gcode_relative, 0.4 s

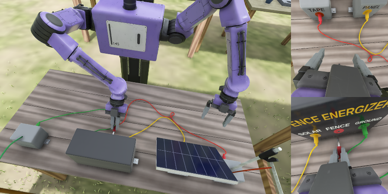R 503 18 59, 55 0 -84, 0 -100 0, 12. L 410 493 129, 34 -9 -94, -25 -97 0, 94. Base. Camera 823 177 772, -60 -4 -80, -16 99 6

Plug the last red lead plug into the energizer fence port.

T1 G91 G1 X14.2 Y-5.6 Z-0.8 A0.0 B0.0 C0.0 S0.0
